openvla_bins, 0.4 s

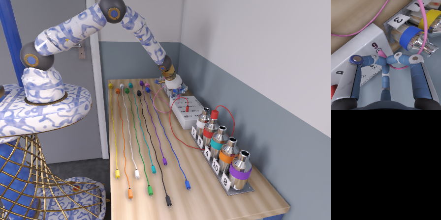R 77 -95 1184, 33 50 80, 60 -76 24, 1, tips 0 -7 130, 9 4 132, -8 4 133. Base. Camera 559, 6 -88 -47

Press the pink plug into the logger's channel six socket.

128 127 127 128 128 128 0 128 128 128 128 128 128 128 128 128 128 128 128
